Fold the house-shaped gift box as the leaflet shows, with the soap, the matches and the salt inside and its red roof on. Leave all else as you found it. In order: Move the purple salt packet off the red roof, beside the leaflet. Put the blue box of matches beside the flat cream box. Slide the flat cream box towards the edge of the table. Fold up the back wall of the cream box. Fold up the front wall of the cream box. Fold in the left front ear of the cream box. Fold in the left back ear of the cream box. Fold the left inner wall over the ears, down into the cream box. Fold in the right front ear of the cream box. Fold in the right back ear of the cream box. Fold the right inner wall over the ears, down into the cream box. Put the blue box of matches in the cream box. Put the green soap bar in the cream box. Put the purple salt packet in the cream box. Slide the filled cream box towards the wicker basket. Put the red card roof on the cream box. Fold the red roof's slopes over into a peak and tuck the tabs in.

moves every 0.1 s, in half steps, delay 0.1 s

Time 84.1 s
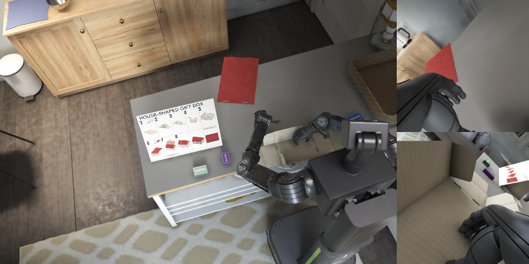C559 R591940485500600500402500482044t513511605i518568606m504568605r489568602l477570592e669882447 L539920510500600500501500400054t513494605i518427606m503428605r489427602l477425592e513873416

Rt499500499 L502576493
L501590491
L501584487e512514493
Rt500499500 L501570480498500501500
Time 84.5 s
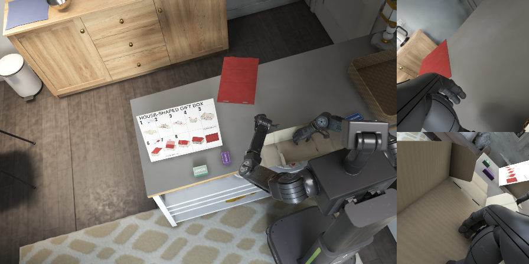C559 R591940485500600500402500481044t512511604i518568605m504568605r489568602l477570592e669882447 L539930508500600500501500400054t513494605i518427606m503428605r489427602l477425592e516875415

Rt501500500 L505546468
Rm498503502 L506530455496498500500
Ri500504500 L509520442494498500500
L512512433492498501500
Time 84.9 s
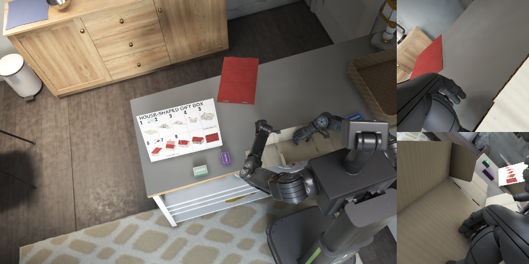C559 R591940485500600500402500481044t513511604i518568605m503568605r489568602l477570592e670882447 L540937502500600499502499400054t513494605i518427606m503428605r489427602l477425592e516878411

L520508430494496500500
L527500431494496500500
Rm499504502 L538494440495494498500
Rt500500501l499500500 L547488449493494498500
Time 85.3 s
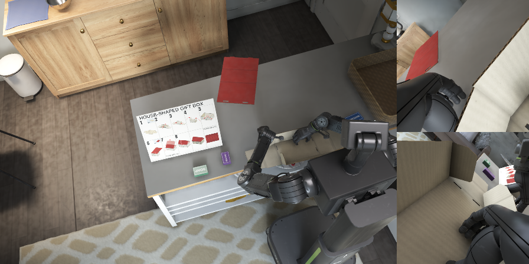C559 R591940485500600500402500481044t513511604i517568605m503567605r489568602l478570592e670882447 L544937492500600495504495400053t513493605i518427606m503428605r489427602l477425592e513881404

L551480467494494496500t500502499
L554474485493494494500
L558470505496490489500
Ri501504501 L559468518496488484500
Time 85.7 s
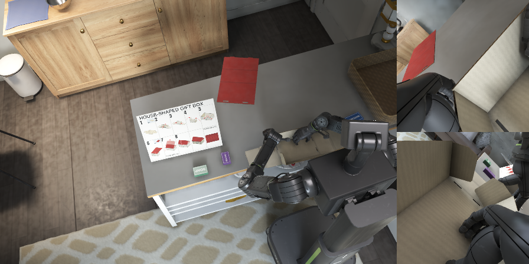C559 R591940485501600501402501481044t512511605i517568605m503568605r489568602l477570592e669882447 L551934488502600493506493400055t512494604i518427606m503428605r489427602l477425592e514882402

L546476518499490486500
Rt500499500 L529486514t501500500
hold
Rm499504502 L504500505499498498500t503500501
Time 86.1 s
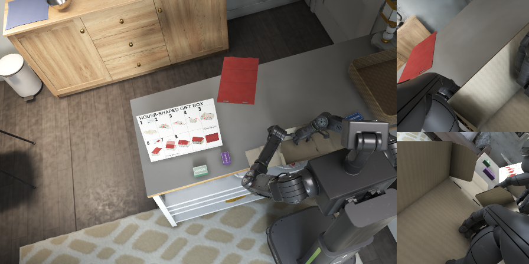C559 R591940485500600500402500481044t513512605i518568605m503568605r489568602l477570592e669882447 L557930490509599492510491401055t511495604i518427606m503428605r489427602l477425592e518883405

L501502502
hold
Rt500498499 Lt503499500
Lt502499500i500501500m500502501r500503500l500502500
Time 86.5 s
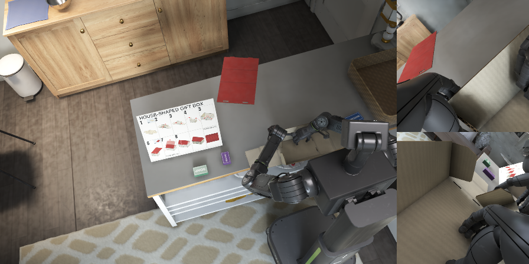C559 R591940485500600500402500481044t513511605i518568605m503568605r489568602l477570592e669882447 L558930490510599492511491401055t512495605i518427606m503428605r489427602l477425592e519883405

L508504499503496497500t501493500i500507500m500508501r500508500l500508500
Rt500501500 L516504498506492493500t501488500i500511500m500512500r500512500l500512500
L522504496508490493500t501493500i500511500m500512500r500512500l500511500
Ri501503500 L524504495508490493500t501504500i500512500m500513500r500512500l500511500e506508487
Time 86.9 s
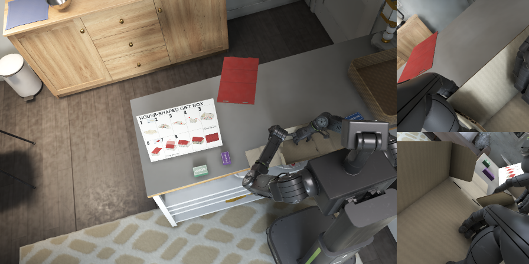C559 R591940485500600500402500481045t513510604i518568605m503568605r489568602l477570592e669882447 L559930490512599494513492401039t512487605i518435606m503437606r489436602l477435592e519884404

L521504494509490494500i500500499m500513500r500512500l500511500e506508489
L521504494509490496500t501494499i500501499m500500499r500504500l500504500e506508489
L519504493509490501500t503481498i500504499
L517504495509490501500t503472494i500510498m500497498r500497500
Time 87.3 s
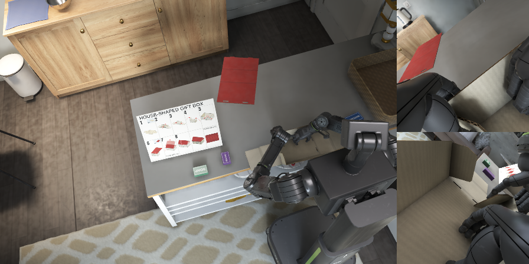C559 R591940485500600500402500481044t513511604i518568605m503568605r489568602l477570592e669882447 L563930489514599500519497402030t512485604i518441605m503443605r489445602l477445592e521886402

Rm499505502 L514504497i500510498m500504498r501503499
L510504498504496500500t501485496i500512497m500508498r501506498l501504499
Rt500500501 Lt500494499i500514496m500508499r501503499l501502499
Lt500496500i499514496m500507499r500503499
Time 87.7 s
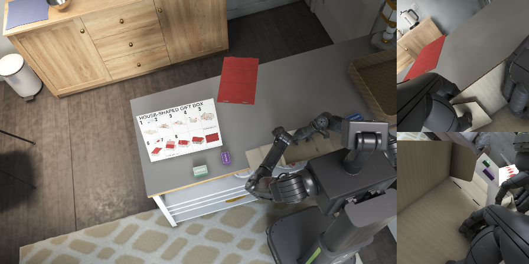C559 R591940485500600500402500481044t513511604i518568605m503568605r489568602l478570592e670882447 L564930489514599503522500402006t514466600i518448604m503447604r490447601l477446592e522887401

Lt500496499i499514496m501507499r500503499
Ri501503501 Lt500494498i499514495m501507498r500501500
Rl497499500 Lt500493498i500515495m501507498
Lm500507498r500501500
Rt500499500l496500500 Li500514495
hold
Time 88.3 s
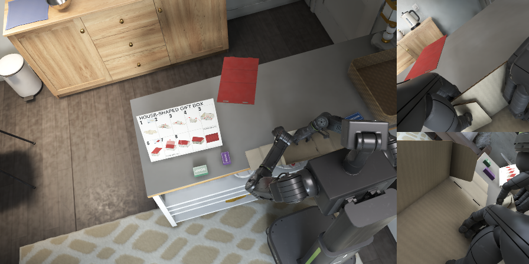C559 R591940485500600501402501481044t513511605i518568605m503568605r489568602l479569592e670882447 L564930489514599504522501402004t513466602i518450605m504450605r490448601l477446591e522887401

Rl495501500 Li499514494m500507497
hold
Rl495501500 Lt501490496i500516493m501508496r500502500
R505524496 L503508497t502478489i500522489m501512494r501504499
R506522493t500499499m499505502l495501500 L503510497t503476487i499523488l500501500
R505518491499502496500 L503512497t503475486i498525487m501514494r500504499
R506514489i502502501l495501500 L503514497
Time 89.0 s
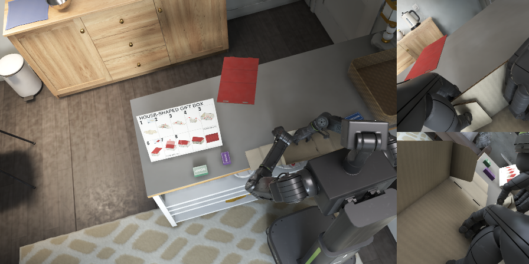C559 R591940485500600501402500481044t512511605i517568605m503568605r489568602l478570592e670882447 L564930489514599504522501402002t513466602i517451605m503450605r490449601l477446591e522887401

R506502487499502496500m500505502 Lm500514493
R507486484499502496500l495500500 Lr501504499
R507460484497504499500t500500501 L504514494
R506432487498508501500i499499500m502502501l502499500 Lt503475486i499523488m501512494
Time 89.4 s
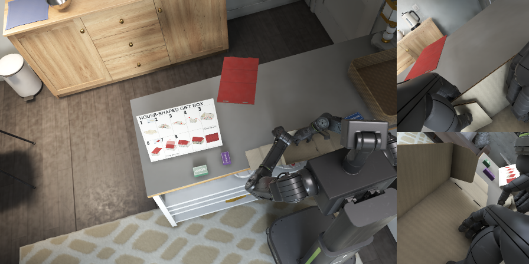C559 R592939483501600500402501482048t512510604i519570606m502572607r489568602l473570592e672882446 L564930489514599504522501402002t512467602i517452604m503452604r490451601l477447591e522887401

R511398489499516503500i499498499m501497499
R517378489500526500500i499498499m501495498l504499500 Lt503476487i499521489
R520386486501538502500l502500500
R520408481501550502500m500498499
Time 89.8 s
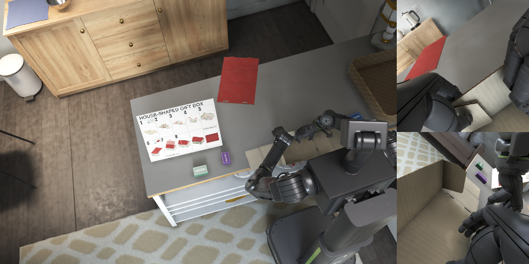C559 R593927482500600500401500489046t512510605i518568605m503570606r489568602l476570592e678879446 L564930489514599504522501402002t513467602i518453604m506452604r490451601l477447591e522887400

R516440481502566506500
R512464480503578507500
R507484480504588509500
R505494479504592511500
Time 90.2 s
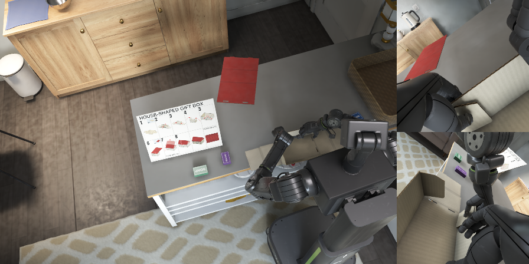C559 R596915479499600502402499519045t512510605i518568605m503568605r489568602l477570592e685878442 L564930489514599504522501402002t513467602i518453604m506452604r490452601l477447591e522887400

R505498479504594511500
R504500477506594510500
R503502480506586509500
R503502481505574507500
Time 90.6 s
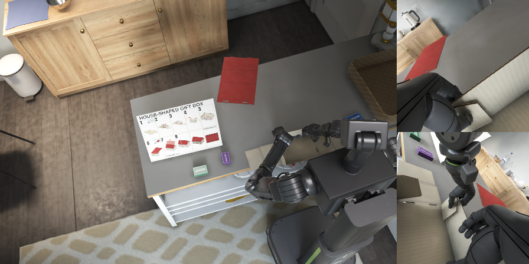C559 R596914476495600505421493561045t512510605i518568605m503568605r489568602l477570592e684886428 L564930489514599504522501402002t513467602i518453604m506452604r490452601l477447591e522887400

R502502488503552503500
Lt503476488m498512493
R501504497
R501504497500504500500
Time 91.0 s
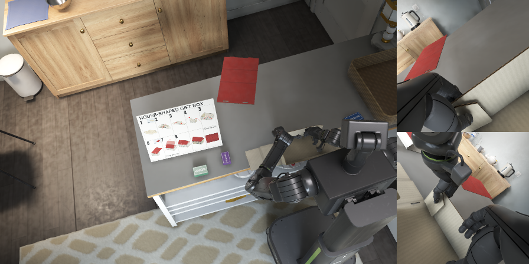C559 R597914474494599509445490583045t512510605i518568605m503568605r489568602l477570592e678891418 L564930489514599504522501402002t513467602i518453604m504452604r490452601l477447591e522887400

Lt504476488i499519490m503510495r500502499
Lt504477489i499518491
Lt504478490
Rt500496500i500506500m500502500r500501500
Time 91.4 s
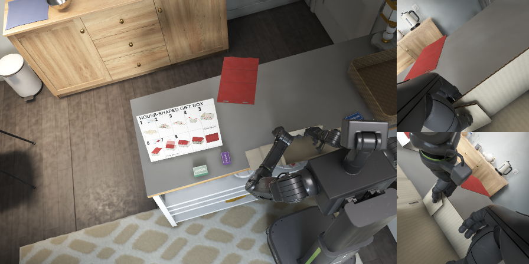C559 R597914474494599509447490584045t512510605i518568605m503568605r489568602l477570592e677892417 L564930489514599504522501402002t512468602i516453604m502453604r490452601l477447591e522887400

Rt500483499i500520497m500513499r500507500l500502500 Li500519491
Rt499470493i500532490m500528494r500521497l499511497
Rt499467487i500532487m500535489r500530492l499520492
Rt500475486i500523488r500530489l498527484
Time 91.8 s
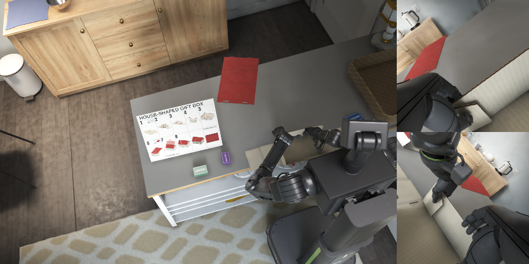C559 R597914474494599509447490584081t512488602i518593600m503588602r489582601l476577590e677892417 L564930489514599504522501402003t512468602i517454604m502453604r490452601l477447591e522887400

Rt501487490m500515492r501519491l499521485
Rm500508495r500512493l500512489
Rt501498498r500507495l500506493
Ri503501501m500497505r498498503l493503497
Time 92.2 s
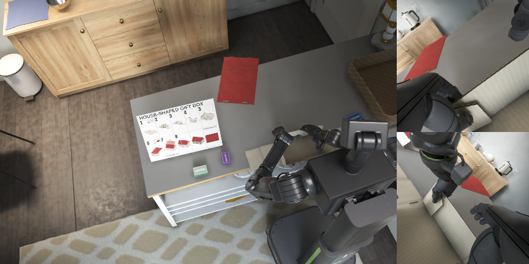C559 R597914474494599509447490584081t512470590i518610591m503609593r490607591l475601574e677892417 L564930489514599504522501402003t512469603i517454604m502453604r490452601l477447591e522887400

Ri504509492m500499504r497503499l492503496
Ri504510491m500501503r497504499 Lt502478490i499518491
Rm500505499r498506496
Rm500505499r499505497
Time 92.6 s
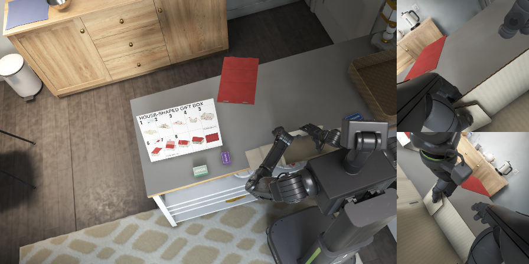C559 R597914474494599509447490584081t513469589i522618584m503609596r487611589l468603572e677892417 L564930489514599504522501402003t512469603i517454604m503453604r490452601l477447591e522887400

Rm500506498r499505497 Lt502479491i498517492r500501500
Ri500500499m500505498
Rm500505497r500504497
Ri500501498m501505497r500504497
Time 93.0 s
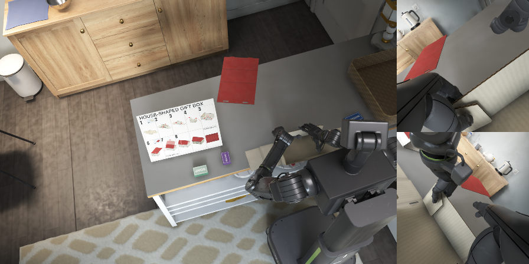C559 R597914474494599509447490584081t513469589i522620583m503618593r485619584l468604571e677892417 L564930489514599504522501402003t512469603i517454604m503453604r490452601l477447591e522887400

Rm501505498
Ri500503496m500504498
Rm500504497
Rm500505496r500500499
hold
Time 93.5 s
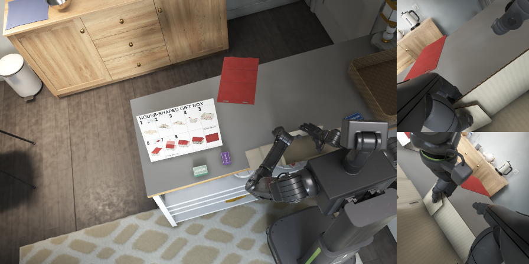C559 R597914474494599509447490584081t513469589i522620582m504624590r485622582l468604571e677892417 L564930489514599504522501402003t512469603i517454604m503453604r490452601l477447591e522887401

Rm500503497r500501498
R501504497500502500500m500501499r499503496
R500512483503514501500
R496522463505530502500 L502514499
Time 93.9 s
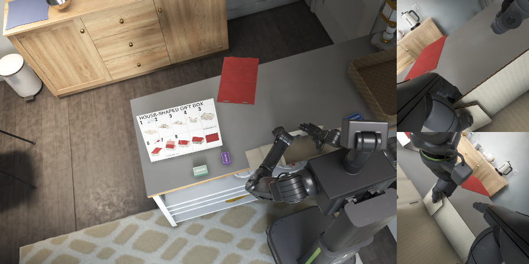C559 R597914474494599509447490584081t513469589i522620582m504629586r485621584l468604571e677892417 L564930489514599504522501402003t512469603i517454604m503453604r490452601l477447591e522887401

R495532448508542503500r500502497
R493536445508548503500e445520388 L500514500
R496538457508540503500e446514397
R497538471507528502500e456508416
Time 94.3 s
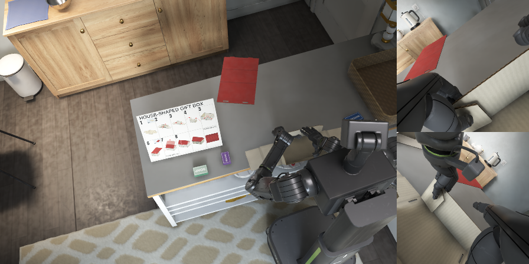C559 R596917468495599512462486592081t513469589i522620582m504629586r485621583l468604571e673894406 L564930489514599504522500402003t512469603i517454604m503453604r490452601l477447591e522887401

R499540487504516500500e470504447 L502514499
R499538498504510500500
R497532510
R497522519500504500500
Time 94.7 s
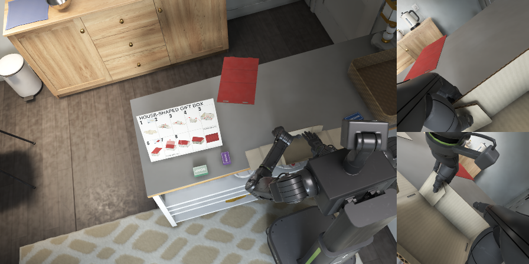C559 R596923465496599516474483595081t513469589i522621582m504629586r485621583l468604571e667895395 L564930489514599504522500402003t512469603i517454604m503453604r490452601l477447591e522887401

R494512528
R492506535497500499500
R492502540497500499500e491506547
R493502542496500500500e491506553
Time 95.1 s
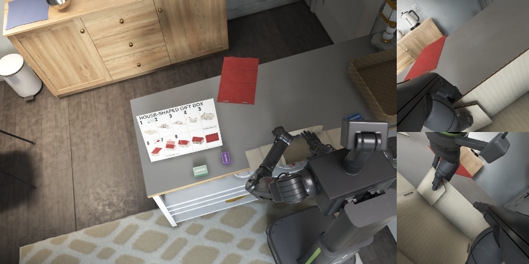C559 R595925468496599516476484596081t513468589i522621581m504629586r485621583l468604571e665896397 L564930489514599504522500402003t512469603i517454604m503453604r490452601l477447591e522887401

R493504542490500497500e486504557
R493508542484500498500
R494510533479500495500 Lt503480491i499517491m502510494r500502499
R496512523476500494500
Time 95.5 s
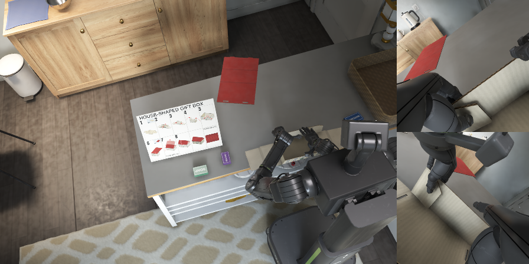C559 R594924474497599511476489596081t513468589i522621581m504629586r485621583l468604571e663897405 L564930489514599504522501402003t512469603i517454604m503453604r490452601l477447591e522887401

R499512509481500495500
R502510499486500497500 Lt503475488i498518490m499511494
R502508495493500498500 Lt503472486i498519489r500502499
Lt503471485m499511494
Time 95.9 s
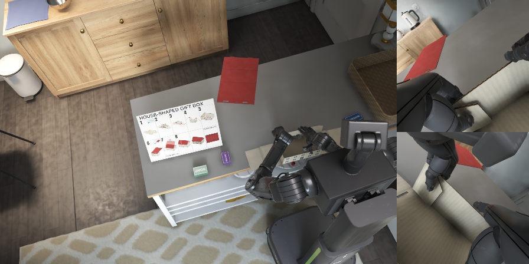C559 R593925476500600499476501597081t513468589i522621581m504629586r485621583l468604571e659897410 L564930489514599503522500402002t513469603i518455604m504454603r490453601l477447591e522887401

R503508497r499505493
R503512497497500499500 Lt504472486
R503514497m500499501r499505493 Lt504473487
R500516496i501501498m500498502r500501499 Lt503474488i499519490
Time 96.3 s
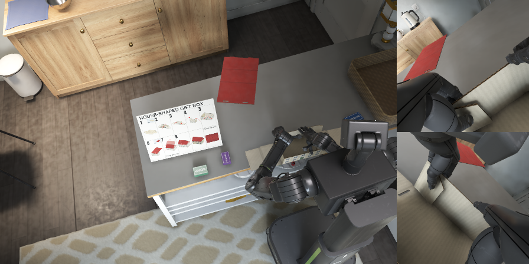C559 R594926475501600498476502597081t513468589i522622580m504630584r485625578l468604571e659897410 L564930489514599504522500402002t512469603i518455604m504454603r490453601l477447591e522887401

R501516497i501504494m499497504r500498502 L502514499t503475488i499518490
Ri501504493m499495506r501497504 Lt503475489r500501500
hold
Ri500498502m501497503r501495506 Li500517491m501510495
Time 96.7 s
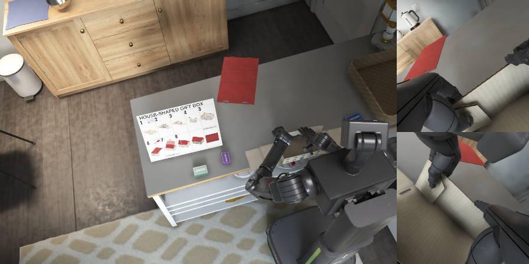C559 R594926475501600497476503597081t513468589i523624577m503630584r485624579l468604571e659897409 L564930489514599504522500402003t512470603i517455604m504454603r489453601l477447591e522887401

Rm501495505r501493508 Lt504475489
Rm501495505r501491509
Ri500503496m501494506r501491509
Ri500505493r501490509
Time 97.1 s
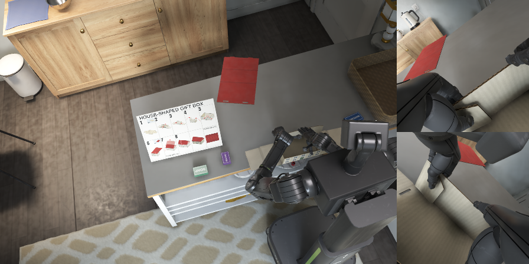C559 R594926475501600498476502597081t513468589i523622580m504628586r485622581l468604571e659897409 L564930489514599503522500402003t512470603i517455604m506455603r489453601l477447591e522887401

Rm501497504 Lt503476489i500515492
hold
Lt503476489i500514493m498508495r500501500
Lt504473488
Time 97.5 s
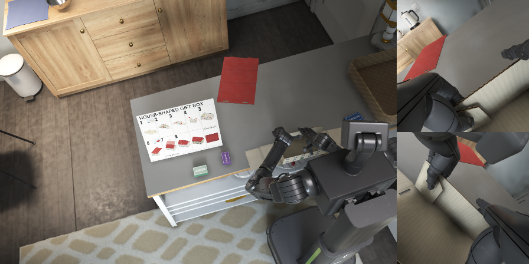C559 R594926475501600498476502597081t513468589i523626573m504627588r485620583l468604571e659897409 L564930489514599503522500402003t512471603i516456603m505456603r490454601l477447591e522887401

Lt502482493i500509496m500505497
L500510504t501496499i500502499m502502499
L499506503t500501500i500499500m502500500r500499500l500499500
Ri500495507m499503496r500503498 L499502503t500501500i500498500m501498500r500498500l500498500
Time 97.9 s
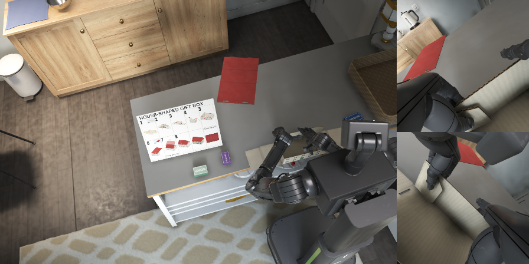C559 R594926475501600498476502597081t513468589i523627573m505626589r485620583l468604571e659897409 L564930489514599503522500402004t511473604i516456603m504456603r489454601l477447591e522887401

Rm498506492r500502498 L498496501t501500500i499497501m501497501r500497500l500497500
Ri500495507m497508490r499503497 L497494499t501501499i499497500m501497500r500496500l500497500
Rm498504494 L496492495t501505500i500492501m501491501r500491501l500493500
Ri499495506m500499502r499499501 L497492493t501512500i501484502m500487502r500490501l500488501
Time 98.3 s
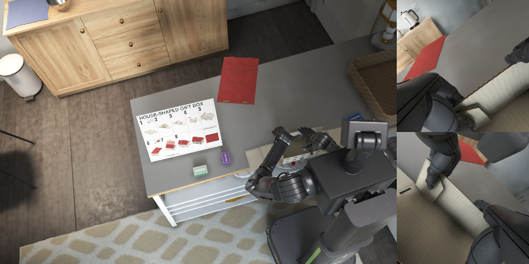C559 R594927475501600496476504597081t513468589i523623578m503632582r485623580l468604571e659897410 L564930489514599503522500402009t512476604i516454603m506453603r489451601l477444591e522887401

Ri500497503m501496505r500497504 L494488491503502501500t501519500i501479502m500481502r500486501l500484501
L494472490507502502500t501522499i501480501m500482501r500485501l500487500
Ri500497502m501497503r501499501 L492454484514504503500t501518498m499487500r500487501l501494499
Ri500496504m501499501r501501498 L487440479519504503500t500506500r500490500l500498499
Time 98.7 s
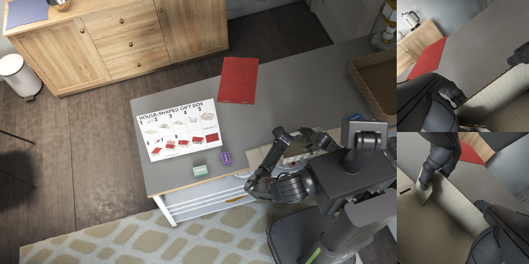C559 R594927475501600496476504597081t513468589i523622580m503629585r485623581l468604571e659897410 L563927488513599505521502402055t513498604i517431605m506431605r489433602l477426592e520887399

Ri500496505r501505493 L480434471523504504500t500496501m498497500
Ri499496506 L467438461527502502500t500493501
Ri499495506r500504493 L450446449530496501500t500494501e438488426
Ri499494507r499499501 L429458429536490499500i500499500
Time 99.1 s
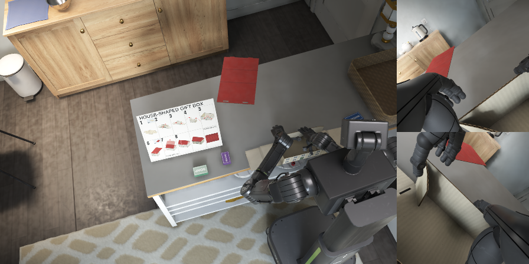C559 R594927475501600497476504597081t513468589i523621580m504629585r486626576l468604571e659897409 L560918485512598515519512403058t513498604i517427605m504426605r489426602l477425591e516886394

L410468413542486496500
L399482398544482498500
L396496390542480498500
L401514386538478502500e471458335
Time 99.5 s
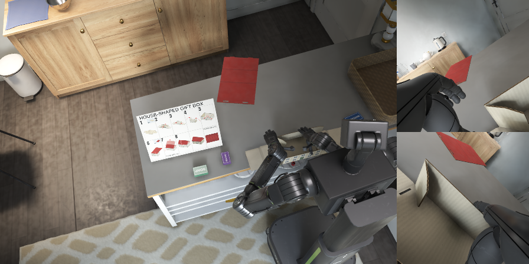C559 R593926475501600497476503597081t513468589i522621581m504629585r485623580l468604571e659897410 L548912474511593534525531408056t513495605i517426605m504426605r489426602l477425591e506884375

L406534389531474507500e493462348
L414556396525472509500
L423576408520470512500
L432594426512470515500
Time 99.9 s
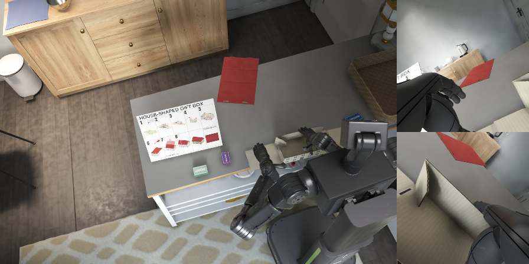C559 R593926475500600497476503597081t513468589i522621581m504629585r485623580l468604571e659897410 L533915458504586551536547419056t513495605i517426605m504426605r489426602l477425591e504879351

L444608445506472515500e564518449
L456614464499472513500e564530481
L465612482496474512500e560536504
L476594499496476510500e553538520
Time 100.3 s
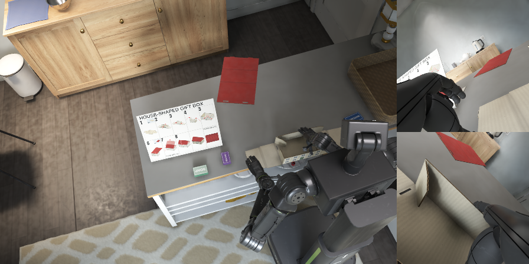C559 R593926475501600497476503597081t513468589i522621581m504629585r485623580l468604571e659897410 L523931448489583555544554428056t513495605i517426605m504426605r489426602l477425591e516882342

L484572508497480508500
L492544512498486505500
hold
hold
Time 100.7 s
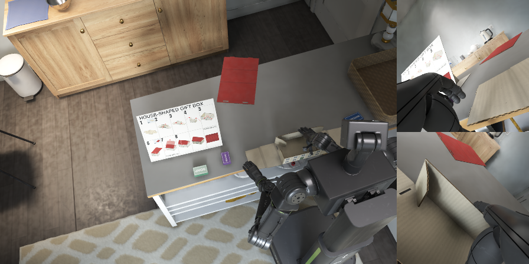C559 R594926475501600497476503597081t513468589i522621581m504629585r485623580l468604571e659897409 L520941449481583553549555432056t513495605i517426605m504426605r489426602l477425591e521886345

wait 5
L499502498
hold
hold
hold
R501508497
